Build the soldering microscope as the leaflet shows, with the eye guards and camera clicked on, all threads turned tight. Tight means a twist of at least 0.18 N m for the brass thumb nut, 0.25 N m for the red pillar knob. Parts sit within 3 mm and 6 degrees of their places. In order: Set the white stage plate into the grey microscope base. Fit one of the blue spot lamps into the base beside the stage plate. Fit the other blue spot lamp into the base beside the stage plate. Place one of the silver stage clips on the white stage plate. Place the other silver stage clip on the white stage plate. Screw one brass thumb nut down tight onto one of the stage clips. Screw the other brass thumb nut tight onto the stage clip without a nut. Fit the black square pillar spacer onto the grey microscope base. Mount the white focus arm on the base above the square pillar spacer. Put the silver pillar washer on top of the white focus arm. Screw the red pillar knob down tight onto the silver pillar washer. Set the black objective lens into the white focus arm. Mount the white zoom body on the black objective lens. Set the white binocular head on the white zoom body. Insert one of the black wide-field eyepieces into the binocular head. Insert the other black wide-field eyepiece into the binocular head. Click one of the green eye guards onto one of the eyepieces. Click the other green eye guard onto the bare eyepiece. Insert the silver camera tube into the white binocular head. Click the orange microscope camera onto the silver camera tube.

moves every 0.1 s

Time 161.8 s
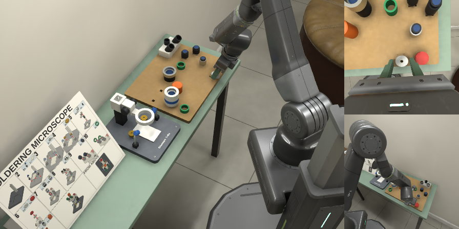C550 R544806559470594516548501588045e566663515

R500507499
R500504499
hold
hold
R501499499500500500486
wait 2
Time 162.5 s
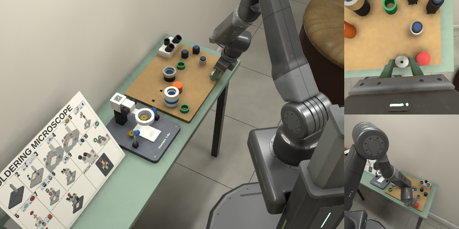C550 R544807559470594515548501587045e566665516

hold
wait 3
R501500500500500500491
hold
hold
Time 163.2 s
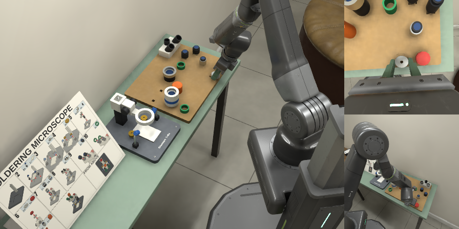C550 R544807559470594515548501587036e566665517

hold
R500494499
R498486498
R491477493500500499500
R482472487499500498500
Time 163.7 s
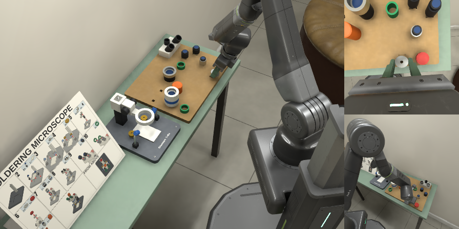C550 R543802558470594515549501587036e566661512

R471476481499500498500
R463482476498500497500
R460485474498500496500
R460485474498500497500
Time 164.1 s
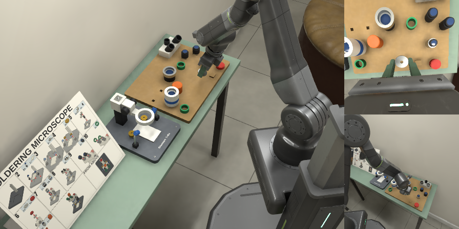C550 R528793548475596513549501587036e560656499

R460485473498500497500
R460485473498500497500
R460485474498500497500
R460485474498500497500
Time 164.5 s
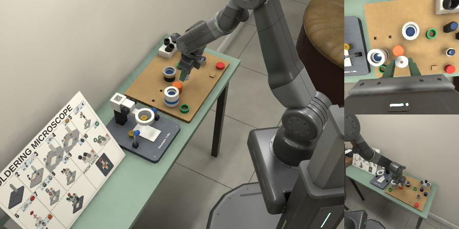C550 R510787537481598510549501587036e553654488

R460485474498500496500
R461485473498500496500
R461485474498500497500
R460485474498500497500
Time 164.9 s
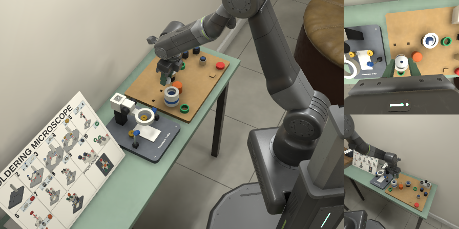C550 R492781525487599507549500587036e547655480

R460485474497500497500
R460485474497500497500
R461485474498500496500
R461485474498500496500
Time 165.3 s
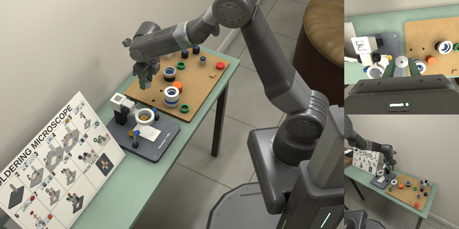C550 R474774514493600504549500587036e540658474

R460485474498500497500
R461486474498500497500
R464489476498500497500
R469494479498500498500
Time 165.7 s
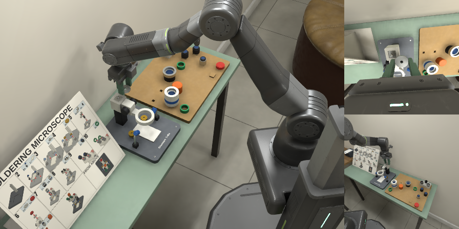C550 R456769502498600501549500587036e531664469

R482502487499500499500
R494508495
R500506500
hold
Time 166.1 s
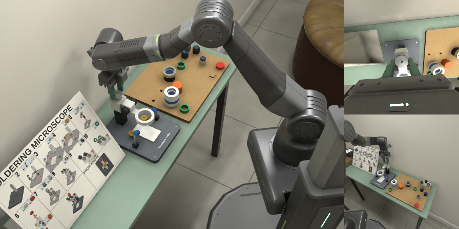C550 R451771499500600500549500587036e527668467

hold
hold
R501501500
R501503499499500499500
R501504499
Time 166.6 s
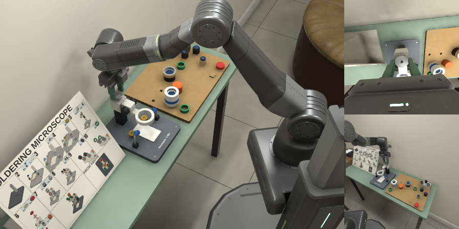C550 R451771499500600500549500587036e527669468

R501504500
R502504500
R501504500
hold
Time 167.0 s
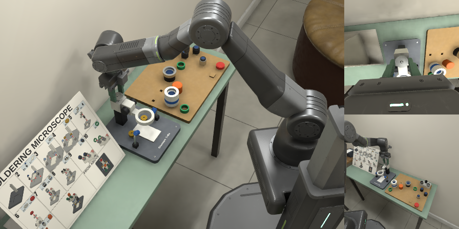C550 R451774499500600499549500587036e526669468

hold
hold
R501502500
R501505500
R501506500
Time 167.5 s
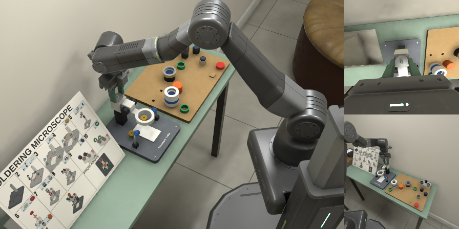C550 R451775499501600499549500587036e525670468

R501504500500500500510
R501502500500500500507
hold
hold
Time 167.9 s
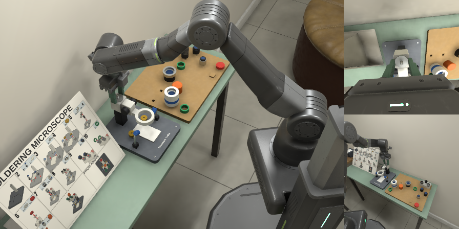C550 R451776499501600499549500587042e525670468

hold
hold
hold
hold
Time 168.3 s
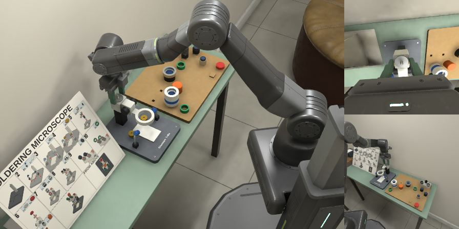C550 R451776499501600499549500587043e525670468

R501493500
R503486501500499500508
R512481508500496501500
R523481516500492500500
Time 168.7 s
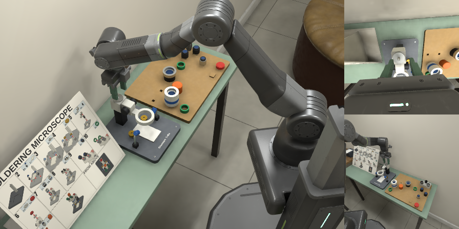C550 R455770502500600500545500589045e528667469

R534489524500488500500
R540500528500486500500
R543506531500485500500
R543506531500485500500
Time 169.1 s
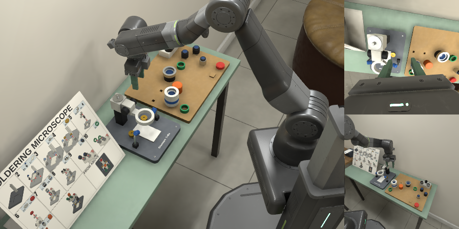C550 R472771514500600499525501597051e537661474

R544506530501485500500
R544506530501485500500
R543506531500485500500
R543506531500485499500
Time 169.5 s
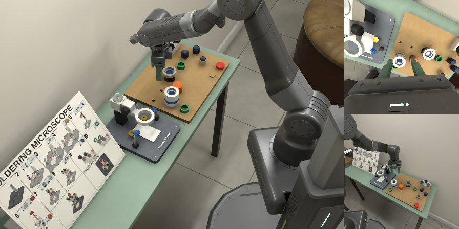C550 R488773526500600499505501600051e545657481

R543506530500485499500
R543506530500486500500
R543506531501486500500
R543506531501485500500
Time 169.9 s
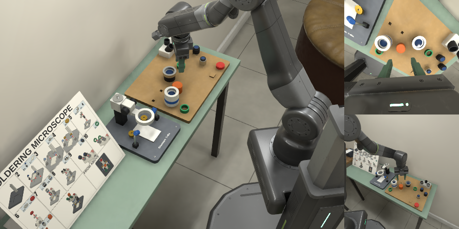C550 R509777542500600500480500598051e552655489

R543506530500485500500
R543506530500485500500
R543506530501485499500
R543506530501485499500
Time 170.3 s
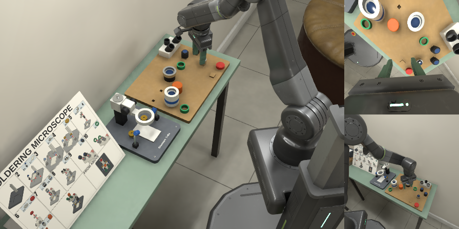C550 R526779554500600499461501592051e559655497

R543507530500485500500
R542510530500485500500
R539518527501486500500
R534527523501488500500
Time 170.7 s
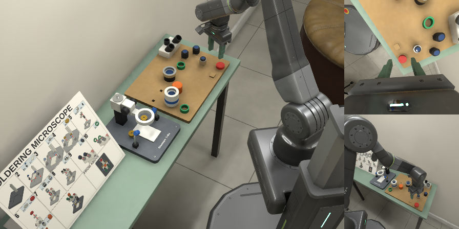C550 R545786568500600499439500580051e565659507

R524535516500492500500
R513538509500496500500
R506530503501498499500
R502518500
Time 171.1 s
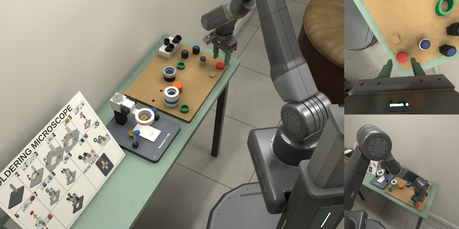C550 R551801572501600499435501576051e564667518

R501507499
R501502499
hold
R500499499
hold
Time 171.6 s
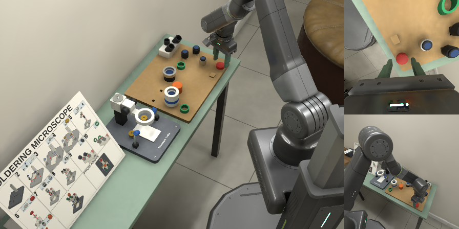C550 R551802572501600500435501576051e563668519

R500501499500500501500
R500505500
R500509500
R500512500
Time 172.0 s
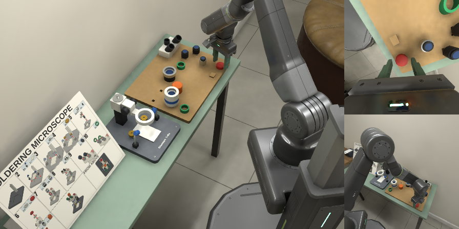C550 R550805572500600500435500576051e562670520

R500510499
R500506499
R501503499
hold
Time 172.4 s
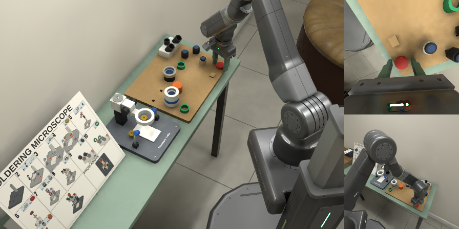C550 R550808572500600500435500576051e561672522

hold
R500499499500500500479
hold
hold
hold
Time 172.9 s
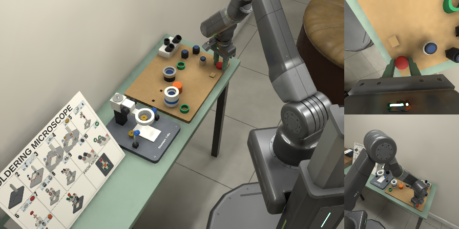C550 R550808572500600499435500576037e561672522

hold
hold
hold
R501499499500500500490
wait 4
R500493499
R497486497500498501500
R485482488500491501500
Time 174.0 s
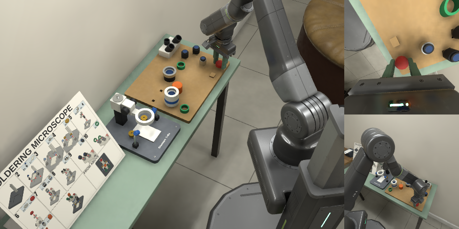C550 R549804571499600499432500574036e562670520

R473481479500484500500
R464481473500480499500
R460482470500478500500
R459484468500477501500
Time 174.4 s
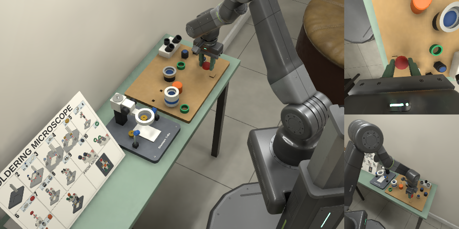C550 R532796559500600500413500549036e556665509

R459484469500476501500
R459483469500476500500
R459483469500477500500
R459483469500477501500
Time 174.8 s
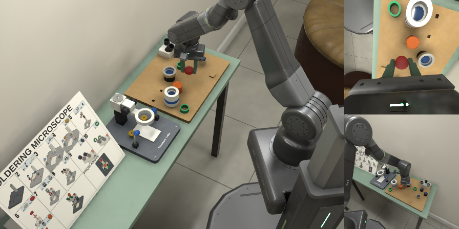C550 R514790546500600500401500515036e550661498

R459483469500477501500
R460483469500477500500
R460483469499476500500
R459483469499476501500
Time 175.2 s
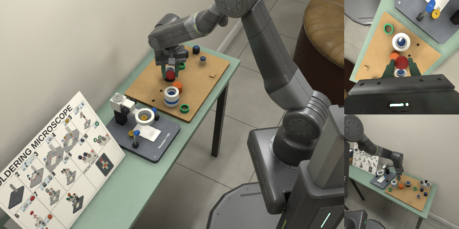C550 R496782532500600500402500479036e545659487

R459483469500477501500
R459483469500477500500
R460483469500477500500
R460484469500477501500
